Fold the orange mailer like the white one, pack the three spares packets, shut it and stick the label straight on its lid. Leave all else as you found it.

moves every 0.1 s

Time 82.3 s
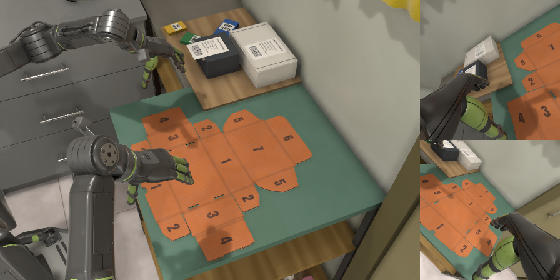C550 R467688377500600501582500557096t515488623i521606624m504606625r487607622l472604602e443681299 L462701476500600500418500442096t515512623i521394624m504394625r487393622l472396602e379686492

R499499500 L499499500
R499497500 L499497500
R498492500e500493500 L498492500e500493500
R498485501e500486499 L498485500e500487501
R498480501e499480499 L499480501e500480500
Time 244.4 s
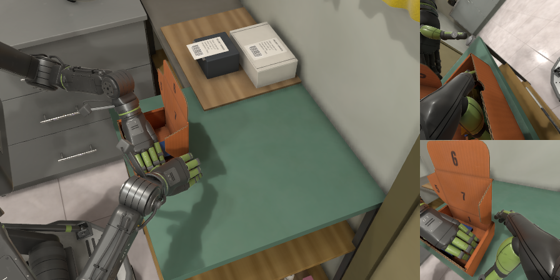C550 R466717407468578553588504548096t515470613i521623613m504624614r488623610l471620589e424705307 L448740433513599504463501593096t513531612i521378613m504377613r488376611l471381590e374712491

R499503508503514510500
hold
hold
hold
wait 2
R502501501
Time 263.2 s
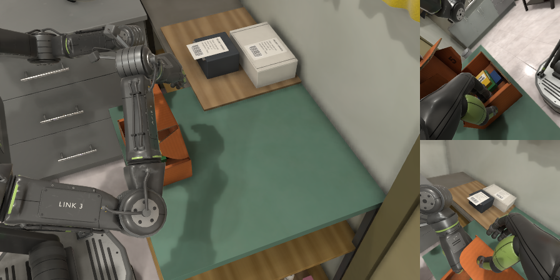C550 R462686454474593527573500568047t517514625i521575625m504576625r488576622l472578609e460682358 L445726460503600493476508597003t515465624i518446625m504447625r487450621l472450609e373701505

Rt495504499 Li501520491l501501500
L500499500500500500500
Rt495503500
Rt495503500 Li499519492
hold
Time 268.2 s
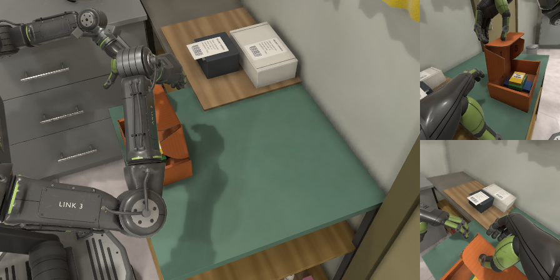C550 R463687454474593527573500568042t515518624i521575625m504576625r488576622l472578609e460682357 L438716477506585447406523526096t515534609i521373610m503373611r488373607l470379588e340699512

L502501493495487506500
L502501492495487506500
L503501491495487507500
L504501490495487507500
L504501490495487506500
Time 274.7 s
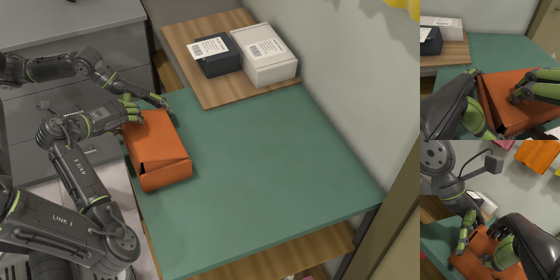C550 R439713443531589534569455557040t512521624i521575625m504576625r488576622l472578609e445704349 L447728456519574436408490461096t520536607i524372608m504374611r488376611l471382591e345714495

R497505496498497510500t503498500e501499494
R497511497499498507500t502498500e499501493
R497515498m500497500 L499508497
R498515498 L499504497
R499513499m500495499 L498496501
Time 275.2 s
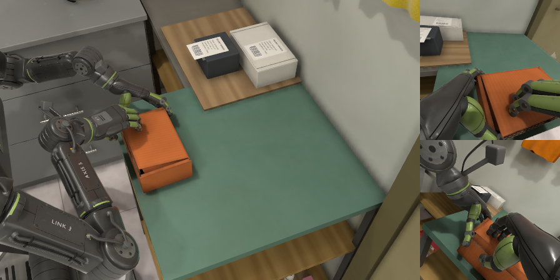C550 R437718442520592533571463560043t515519624i521575625m504578626r488576622l472578609e445704346 L447727456519574436408490461096t519536607i523373609m504374611r488376611l471382591e345714495

R500510499 L496487508
R500509499m500495499 L495479517
R499508499 L493474523t499501499i499499499m500498499r500495496l499496496
R499506499 L494481516i500498499m500498499r500494495l499495495
hold
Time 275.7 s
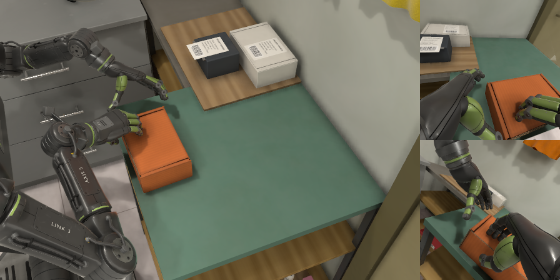C550 R437722442520592533571463560042t515519624i521575625m504575625r488576622l472578609e443706344 L444718464519574436408490461096t515532609i521374610m504373611r487374608l471379588e343709502

L500498500t500501500i500499500
hold
Rm499497500
R500499499500500500500
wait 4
R499501499m501500500 L500498498
R498503498499501501500m501500501
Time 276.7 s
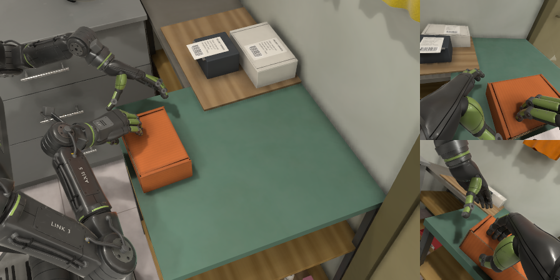C550 R437722442521592533571463560041t515519624i521575625m504574625r488576622l472578609e443706344 L444718464519574435408490461096t515533609i521373609m504373611r487372607l470377586e343709502

hold
Rm500499501
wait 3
L500499499
L501499498
hold
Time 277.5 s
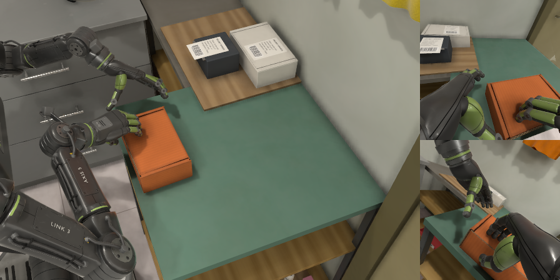C550 R437722442521592532572463559042t515519624i521575625m504575625r488576622l472578609e443706344 L444718464519574435408490461096t515533609i521373609m504373611r487372607l470377586e344709502

L500499499
Rm500499500
hold
R499501500t500505500i500496500m500494500r500495500l500496500 L500498500t500498503i500506505m500505505r500506505l502505506
R499492500m500495500 L499493502t500491508i500512509m500512509r500512509l502511511
R500483499i500495500r500495500l500496500 L498487504t500488508i500512509m500512509r500512509l501511510
R502477498500499500500t500503500i500498500m500499500l500497500 L497483506i500512508m500513508r500512508l500511509
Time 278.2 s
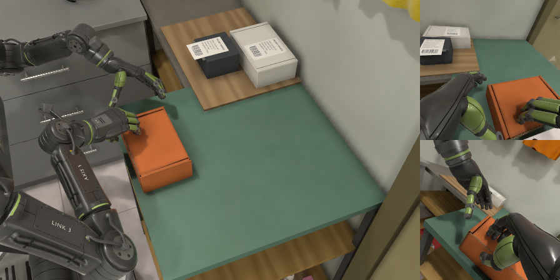C550 R437719442520593532572464559033t515523624i521571625m504571625r488571622l472574609e444705346 L444715465519574435408490461096t515526616i521383618m504383619r487382615l472387596e344708503

R504477495499497500500t501511498i500495499m500498499 L497483507501500499500t500494503i500512507m500512507r500511507l500510507
R511480489498494500500t500504500i500498500m500498500l500498500e516482487 L498485507502500498500i500512506m500512505r500512504l500510506
R518485482497491499500t501508498i500495499m500496499e519475470 L499486508504499497500t500497502i500513503m500512502r500512502l501510506
R522490478497489499500t500495501i500502501m500500501e517472460 L501487511506498496500t500494503i500511501m500512500r500513500
R523493477496488499500 L502490513508497494500t500492504i500512500m500511500r500513500l500503502
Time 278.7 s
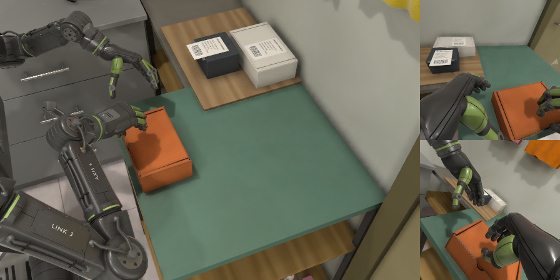C550 R444710435517594530563466570022t516531623i521567625m504568625r488570622l473572609e451695336 L444707470523577440409496459096t515517621i521403626m504402625r488402621l472402606e344705507

R523494478496487499500m500501500 L502493513509497493500t500488504i500512500m500512500r500513500l500505502
R522493478496487499500 L502495513510497493500t500488502i500512500m500512500r500513500l500509503
R522493478496488499500 L503497513510497493500t500491501i500512500m500512500r500512500l500509503
R523494478496488499500 L504498512509497493500t500488500i500512500m500512500r500512500l500514501
R523494478496488499500 L503498512509497492500t500488500i500512500m500512500r500512500l500514500
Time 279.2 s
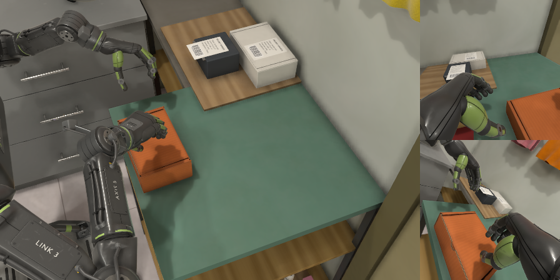C550 R456706423512596526544472585029t515525624i521569626m504569625r488570622l473572609e453678314 L446705478537582456412516455064t515500624i521422626m504421626r488422621l472415610e340704507

R521494480497489500500 L503497512510496492500t500488500i500512500m500512500r500512500l500511500
R512496488498493500500 L503498512510496493500t500488500i500505500m500505500r500505500l500511500
R504498496 L503498512510497493500t500488500i500505500m500506500r500504500l500506500
L504498513509497493500t500488500l500505500
R499499500 L504498513509497493500t500488500
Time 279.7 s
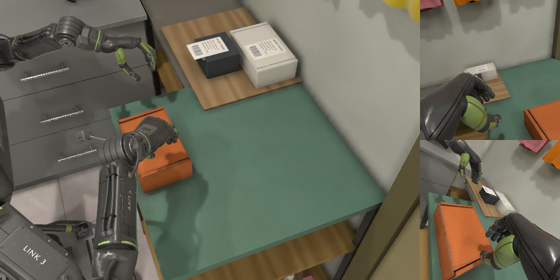C550 R462705417509597524535474590029t515525624i521570626m504569625r488570622l473572609e452671307 L449704486551582473418536455032t515481624i521434626m504434626r488434621l472431609e337706505

L503499512510497492500t500496499i500503499m500502499
L503499512510496492500t501488497i500507498m500504498
L503498512509496493500t500497500i500501500m500501500
L504498512509497493500t500490498i500503499m500502499
L504499512510497493500t499502501i500496501m500497501
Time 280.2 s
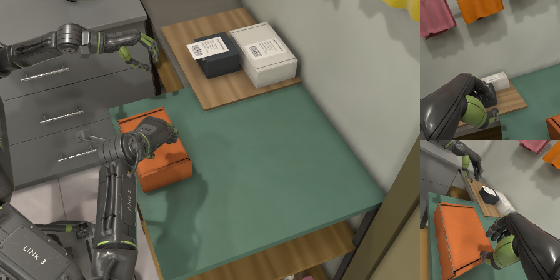C550 R462705417509597524535474590029t515525624i521570626m504569625r488570622l473572609e452671307 L452704493563577491427555458017t515469623i521438625m504437625r488434621l472432609e334710500

L503499512510496492500
L503499512510496492500i500496501
L504499513509497493500
L504499513509497493500
L504499513510497492500
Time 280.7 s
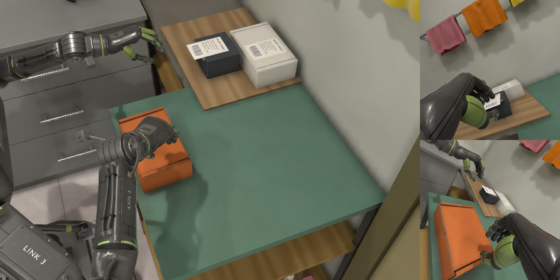C550 R462705417509597524535474590029t515525624i521570626m504569625r488570622l473572609e452671307 L455703501573567509439571466022t515472624i521435625m504434625r488434621l472432609e333714493

L504498512510497492500
L504499513509496493500
L504499513509496493500
L505499513510497492500
L506500513510497493500
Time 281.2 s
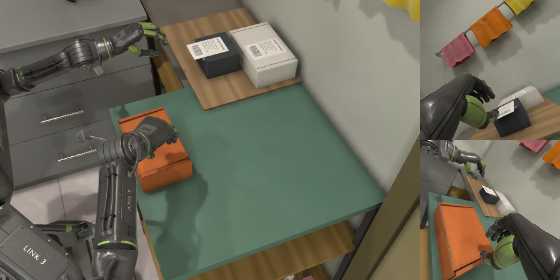C550 R462705417509597524535474590029t515525624i521570626m504569625r488570622l473572609e452671307 L458702509581553524452585477022t515472624i521435625m504434625r488434621l472432609e335720483

L508501513508497493500
L509501512506497494500
L511502510505498496500
L512503508
L512503506
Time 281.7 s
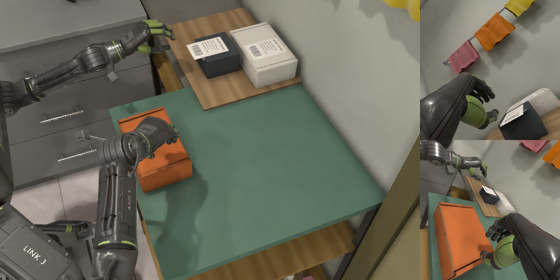C550 R462705417509597524535474590029t515525624i521570626m504569625r488570622l473572609e452671307 L464703516584543533460591485022t515472624i521435625m504434625r488434621l472432609e343724476

L508501502
hold
L499499500
hold
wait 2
L498499500
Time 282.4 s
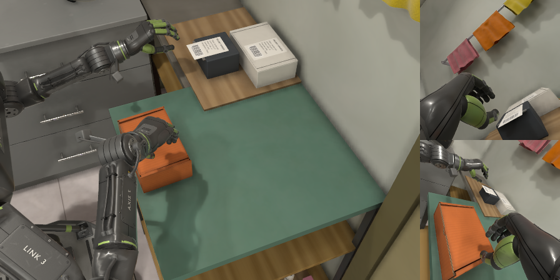C550 R462705417509597524535474590029t515525624i521570626m504569625r488570622l473572609e452671307 L466704516584543533460590485022t515472624i521435625m504434625r488434621l472432609e345724477

hold
hold
hold
L502510501
L505521502
L506526502
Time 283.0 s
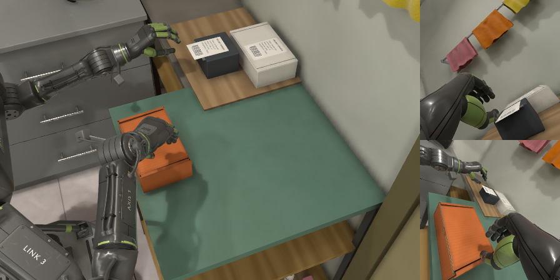C550 R462705417509597524535474590029t515525624i521570626m504569625r488570622l473572609e452671307 L467709517584543533460590484022t515472624i521435625m504434625r488434621l472432609e347724474

L507525502
L512518504
L517510506
L519504508
L518501508
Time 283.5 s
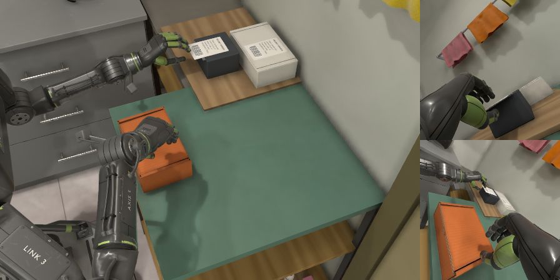C550 R462705417509597524535474590029t515525624i521570626m504569625r488570622l473572609e452671307 L475718520584543533460590485022t515472624i521435625m504434625r488434621l472432609e356725471

L515500506
L511500504
L506499502
hold
L499498500
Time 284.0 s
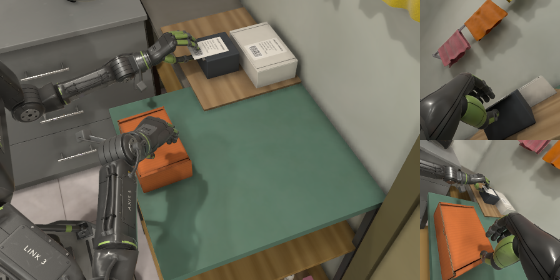C550 R462705417509597524535474590029t515525624i521570626m504569625r488570622l473572609e452671307 L480718522584543533460590485022t515472624i521435625m504434625r488434621l472432609e361724473

hold
Lt500496501i500505500m500505500r500505500l500505500
hold
Lt500495500i500505500m500505500r500505500l500506500
Lt500494500i500505500m500505500r500505500l501506500
Lt500495500i500505500m500505500r500505500l501506500
